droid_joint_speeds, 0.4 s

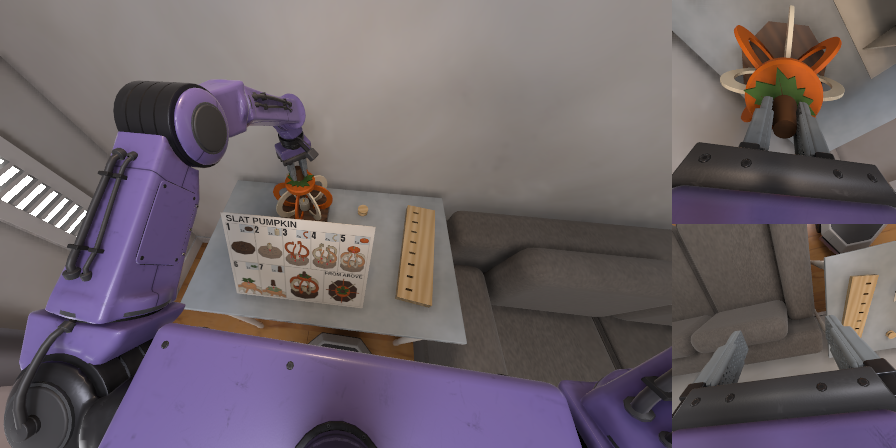R joints 156 -9 -79 101 57 -101 -50, 262 -559 521, 0 0 -100, 0 100 0, 94. L joints 119 -2 5 63 14 -66 65, 629 205 225, 0 0 -100, -66 75 0, 28. Torso joints 823. Base. Head 8 58. Camera 118 9 764, 52 7 -85, 14 -99 0

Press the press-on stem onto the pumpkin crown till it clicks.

[0.00, 0.00, 0.00, 0.00, 0.00, 0.00, 0.00, 0.00, -0.06, 0.00, -0.01, -0.02, -0.01, 0.04, -0.02, 1.00, 0.000, 0.000, 0.000, 0.000, 0.00, 0.00]
